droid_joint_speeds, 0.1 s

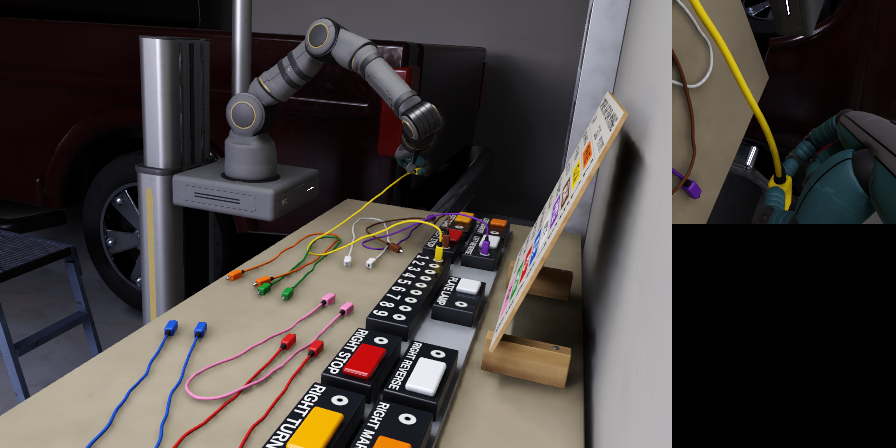R joints -5 40 -26 87 -122 -100 -21, 477 53 143, 35 62 -70, -87 50 0, 3, tips 15 27 90, 15 49 92, 6 37 53. Torso joints 566. Base. Camera 775 -1322 432, -32 90 -29, 93 36 6

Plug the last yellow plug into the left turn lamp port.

[0.28, 0.90, 0.15, -1.71, 0.35, -0.19, 1.08, 1.00, 0.000, 0.000, 0.000, 0.000, 0.000, 0.000, 0.000, 0.000, 0.000, 0.000, 0.000, 0.000, 0.00]
